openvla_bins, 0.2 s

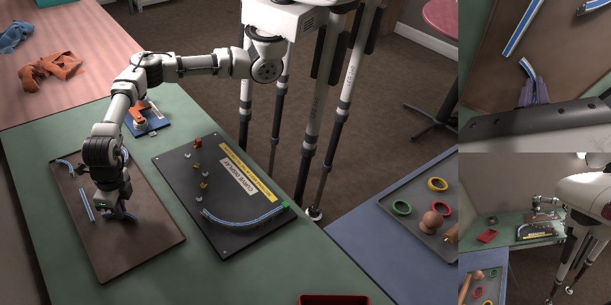R -289 158 955, -1 71 70, 15 -69 71, 8. Base. Camera 809, 1 -72 -70

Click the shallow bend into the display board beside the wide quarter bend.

128 127 127 128 128 128 1 128 128 128
